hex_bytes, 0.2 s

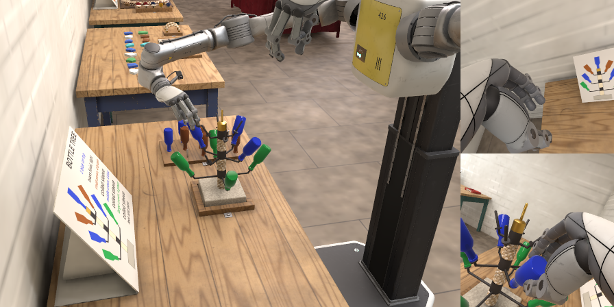R -108 588 1250, 46 83 -31, 33 -49 -81, 29, tips 15 28 134, 25 73 136, 6 72 135, -11 46 61. L 112 232 831, -11 99 14, 79 0 62, 39, tips 14 -23 134, 26 -78 136, 7 -78 136, -11 -43 71. Base. Camera 1577, 1 48 88, 100 -1 0

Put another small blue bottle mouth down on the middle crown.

8008027A5800800800B647FC7EA80380180F80180080F8028008008008008008008008008009F7800800800800800800800800800800800800800800800
